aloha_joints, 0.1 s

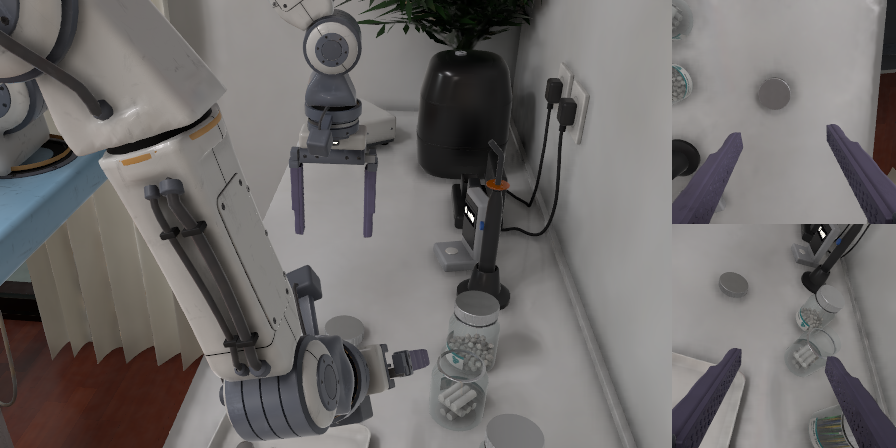R joints 2 52 109 92 52 -3, 748 -11 141, 25 77 -58, 93 -4 36, 80. L joints 5 31 114 0 35 86, 674 220 177, 0 0 -100, -100 -2 0, 80. Torso joints 873. Camera 762 -522 594, -10 87 -48, 99 11 0
[0.088, 0.536, 1.991, -0.006, 0.614, 1.505, 1.00, 0.034, 0.910, 1.909, 1.608, 0.900, -0.054, 1.00, 0.873]

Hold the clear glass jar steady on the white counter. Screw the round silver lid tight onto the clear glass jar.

[0.076, 0.607, 1.973, -0.007, 0.561, 1.710, 1.00, 0.024, 0.997, 1.917, 1.824, 0.972, -0.095, 1.00, 0.873]
